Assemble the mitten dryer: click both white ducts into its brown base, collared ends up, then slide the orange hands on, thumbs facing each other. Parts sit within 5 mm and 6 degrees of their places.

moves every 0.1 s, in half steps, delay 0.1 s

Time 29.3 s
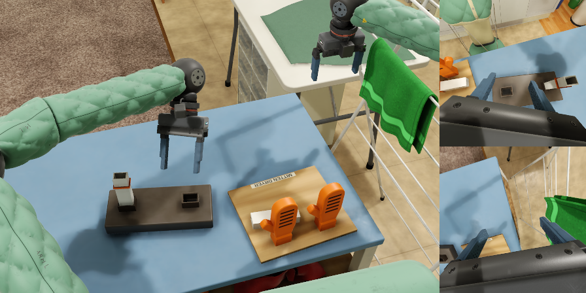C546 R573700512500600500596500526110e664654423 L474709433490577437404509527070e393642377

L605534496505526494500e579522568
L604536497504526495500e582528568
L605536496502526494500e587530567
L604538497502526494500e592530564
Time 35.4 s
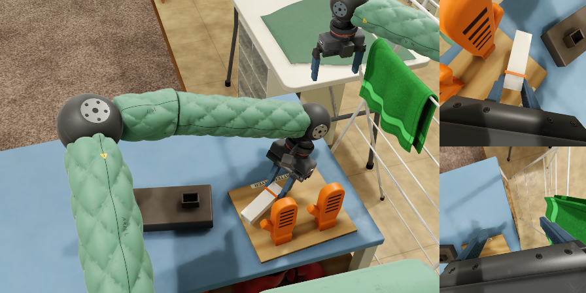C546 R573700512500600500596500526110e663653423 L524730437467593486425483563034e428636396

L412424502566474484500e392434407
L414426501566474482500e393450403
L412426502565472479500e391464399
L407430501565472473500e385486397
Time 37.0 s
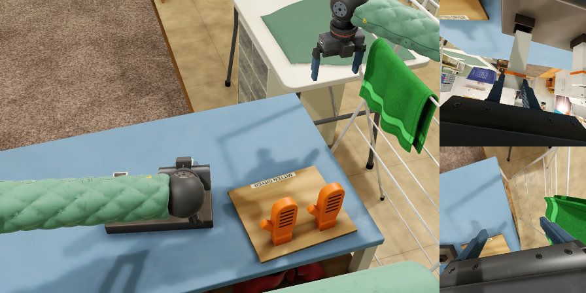C546 R573700512500600500596500526110e664654423 L474708437494555583400500493034e365644344

L498502499
L498504499501500498500
L500508500
L501508498e504506511
L501508498
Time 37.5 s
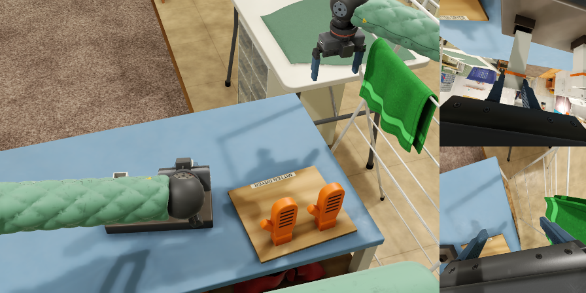C546 R573700512500600500596500526110e664654423 L474709437495555583400501493034e365646345

L501508498
L500508497
L500508497
L500508497
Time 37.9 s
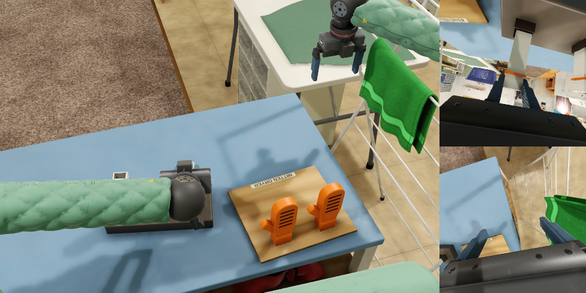C546 R573700512500600500596500526110e664654423 L475712438495555583400501493034e366646346

L498510499
L498512499
L500510497
L500508497
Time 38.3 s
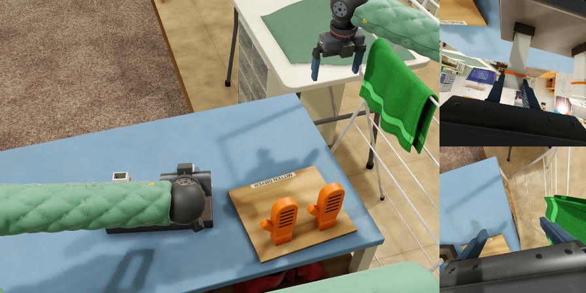C546 R573700512500600500596500526110e664654423 L475715438495555583400501493034e366648347

L498508496
L498508496
L500510497
L498510499
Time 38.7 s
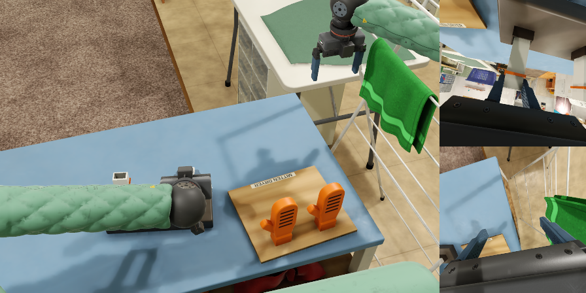C546 R573700512500600500596500526110e664654423 L475716438495555584400501493034e366649348

L498512499500500500500
L498516499
L498518499
L497520500
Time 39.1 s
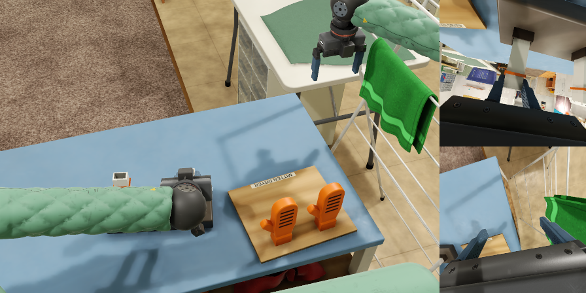C546 R573700512500600500596500526110e663654423 L475717437495553585400501493034e365650348

hold
hold
L500506497
L500496497
L500494497
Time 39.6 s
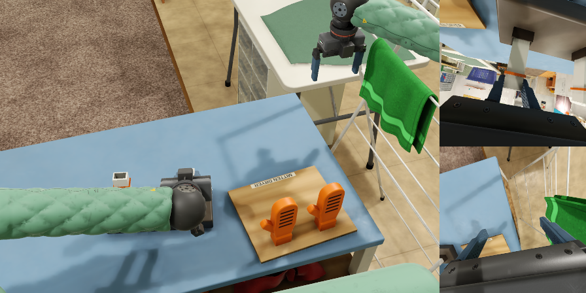C546 R573701512500600500596500526110e663654423 L475717438495553584400501493034e365650348

hold
hold
hold
L500496497500500500500
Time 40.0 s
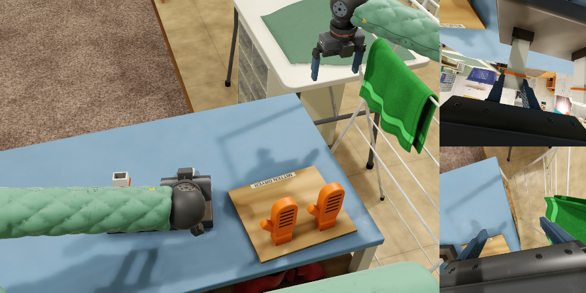C546 R573700512500600500596500526110e664654423 L475717438495554584400501494034e365650348

hold
hold
hold
L500498497
hold
hold
hold
L500498497500500500511
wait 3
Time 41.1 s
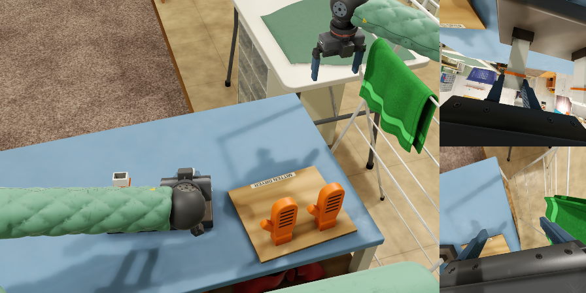C546 R573700512500600500596500526110e664654423 L475717438495554584400501494045e365650348

L498498499500500500508
L498488499
L500472497498500499500
L508450496497500498500
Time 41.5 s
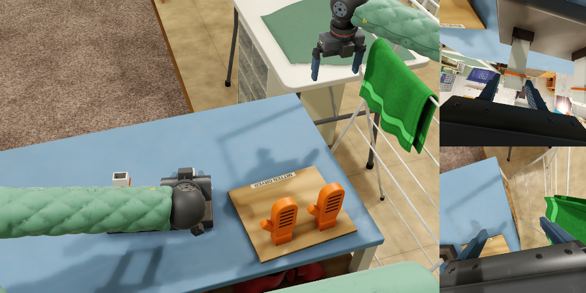C546 R573700512500600500596500526110e664654423 L475717438495554584400501494053e365650348

L520432493492498497500
L546430492485496496500
L574446488475496494529e565432543
L596466484469494492500e581434562
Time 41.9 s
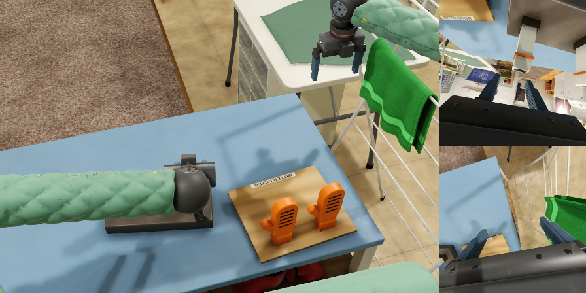C546 R573700512500600500596500526110e664654423 L479705437495559581400502492053e369641347

L606480481464494491500e588446573
L610490479462492491500
L609492477462492491500
L608496475464492491500
